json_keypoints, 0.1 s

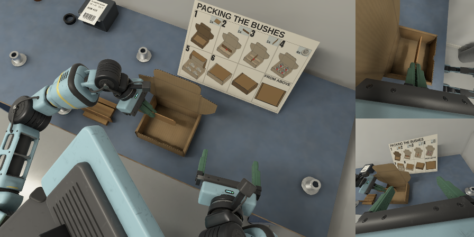R 465 -269 339, 85 15 -51, 17 -99 -1, 110. L 572 8 122, 0 -58 -82, -100 1 0, 2. Base. Camera 298 -208 990, 31 14 -94, 40 -92 0
{"right": {"points": [363.0, -286.5, 399.5, 454.2, -204.8, 339.1, 475.7, -333.0, 338.0]}, "left": {"points": [572.3, 77.3, 219.8, 560.9, 7.9, 122.0, 583.2, 7.8, 122.0]}, "base": [0.0, 0.0, 0.000]}

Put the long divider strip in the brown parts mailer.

{"right": {"points": [363.0, -286.8, 399.2, 454.1, -205.0, 338.9, 475.6, -333.2, 337.7]}, "left": {"points": [573.3, 39.7, 219.3, 563.5, -30.3, 121.9, 583.5, -30.4, 122.0]}, "base": [0.0, 0.2, 0.000]}
